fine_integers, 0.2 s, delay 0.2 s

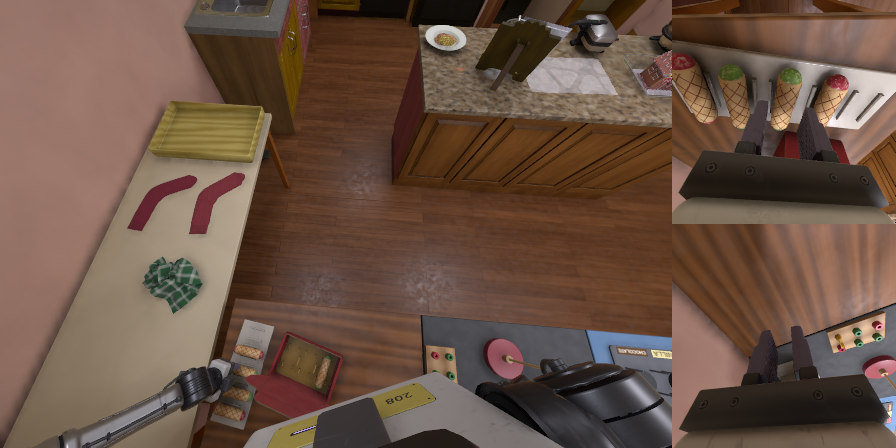R -138 -40 1106, 2 3 -100, 81 -59 0, 20. L 120 371 937, -7 -10 -99, 85 -52 0, 37. Base. Camera 214 -15 1805, 35 -9 -93, -26 -96 0
-13806,-4027,110647,-27807,-14223,-502,1960,11967,37142,93717,26848,15093,-1676,3716,0,0,0

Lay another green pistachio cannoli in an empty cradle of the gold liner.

-13806,-4055,110649,-27810,-14224,-501,1960,11120,35621,90036,26851,15085,-1681,3716,-5,-13,3
